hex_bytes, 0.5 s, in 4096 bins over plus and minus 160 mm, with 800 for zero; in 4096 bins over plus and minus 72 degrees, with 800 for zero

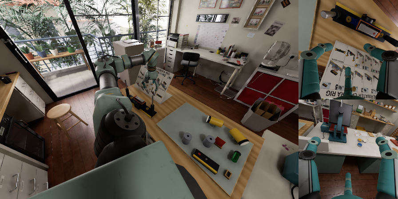R 446 391 -482, 83 29 47, 41 25 -88, 142, tips 0 -82 147, 71 41 147, -71 41 147. L 16 439 661, 1 99 14, -99 3 -17, 88, tips 0 52 146, 45 -26 147, -45 -26 147. Base. Head 66 41. Camera 671, 0 66 75, 100 0 0

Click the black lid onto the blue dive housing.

800800800800800800000800800800800800800800800800AC259878B866788A2160A800800800800800800800800800800800800800800
